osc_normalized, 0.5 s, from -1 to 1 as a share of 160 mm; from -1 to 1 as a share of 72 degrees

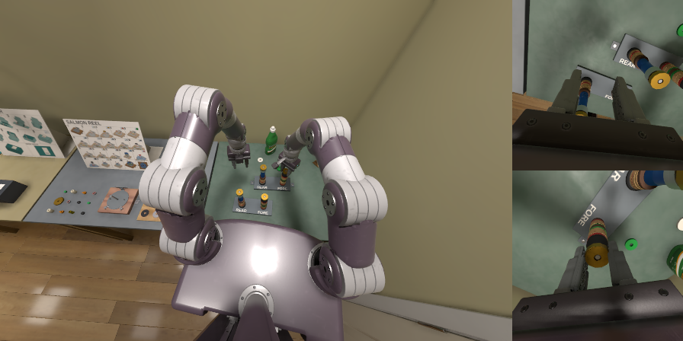R 485 -55 157, 0 0 -100, 54 84 0, 31. L 435 168 229, 0 0 -100, 30 -96 0, 46. Base. Camera 10 13 914, 51 10 -86, 18 -98 0

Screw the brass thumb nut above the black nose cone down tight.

[0.000, 0.000, 0.000, 0.002, 0.001, -0.776, 0.42, 0.000, 0.000, 0.000, 0.000, 0.000, 0.000, 0.02, 0.000, 0.000, 0.000]
